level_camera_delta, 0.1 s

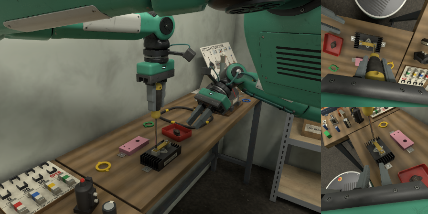R 105 311 677, -65 64 -41, -53 1 85, 24. L -12 224 611, -1 100 -1, -57 -1 -82, 31. Camera 414, 0 35 94, 100 0 0

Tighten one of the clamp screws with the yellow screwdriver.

R500500500 L499504500500556500469
